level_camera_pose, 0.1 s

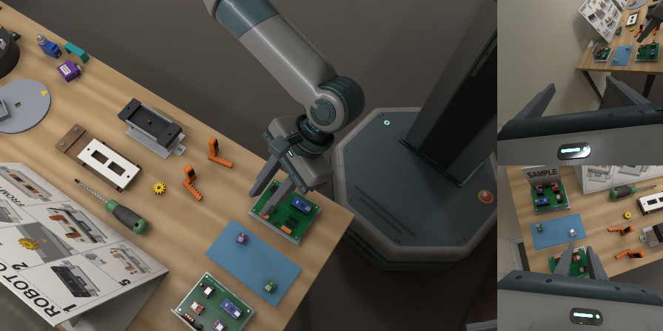R -6 776 294, -43 87 -25, -50 0 87, 32. L 276 611 -15, -87 48 -12, 5 31 95, 128. Camera 851, -4 90 43, 100 4 0
R498694324457587475450500587032 L569653246413548488505531595128

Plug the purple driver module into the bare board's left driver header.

R494694317451587492484500599032
